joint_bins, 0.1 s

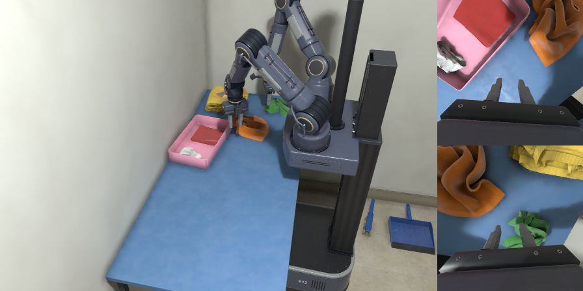R joints 19 36 -17 126 -41 11 -11, 312 -351 89, 1 -1 -100, 32 -95 1, 39. L joints -24 52 6 104 -37 40 4, 408 -2 152, 0 0 -100, -83 -56 0, 35. Torso joints 592. Base. Camera 48 1450 1159, 23 -76 -60, -96 -27 -3

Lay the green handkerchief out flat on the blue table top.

125 134 121 129 124 119 128 92 128 128 128 128 128 128 128 81 128 128 128 128
